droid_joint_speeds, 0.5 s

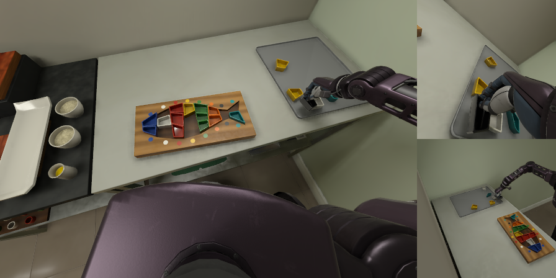R joints 102 73 -119 100 70 -35 31, 524 -344 71, 5 1 -100, 99 13 5, 0, tips 12 33 104, 19 44 105, 4 44 105, -8 35 48, -18 34 44. Torso joints 666. Base. Camera 110 3 504, 41 5 -91, 11 -99 0

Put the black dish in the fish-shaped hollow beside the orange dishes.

[0.12, -0.08, -0.04, 0.35, -0.35, -0.23, 0.57, 1.00, 0.000, 0.000, 0.000, 0.000, 0.000, 0.000, 0.000, 0.000, 0.000, -0.002, 0.002, -0.001, -0.001, 0.002, -0.002, -0.003, 0.000, 0.000, 0.000]
